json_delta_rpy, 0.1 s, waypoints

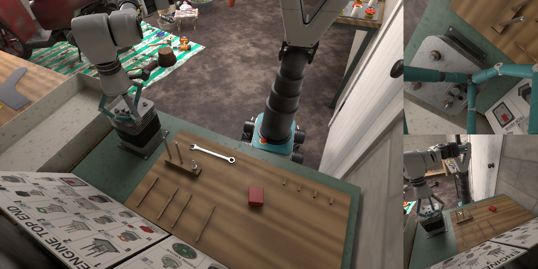R 536 -466 145, 0 0 -100, 100 -5 0, 10, tips 0 -11 162, 9 4 161, -11 8 169. Base. Camera 905 -74 662, -57 -25 -78, -32 94 -7

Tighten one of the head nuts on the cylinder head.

{"arm": {"position": {"x": -0.5, "y": -0.5, "z": -2.1}, "rotation": {"roll": 0.1, "pitch": 0.2, "yaw": 0.1}, "grip": 0.09, "thumb": {"thumb_x": 0.0, "thumb_y": -1.7, "thumb_z": 3.4}, "index": {"index_x": 3.2, "index_y": 2.3, "index_z": 4.4}, "middle": {"middle_x": -2.9, "middle_y": 0.4, "middle_z": -0.6}}, "base": {"forward": -0.3, "left": -0.1, "turn_left": 0.0}}
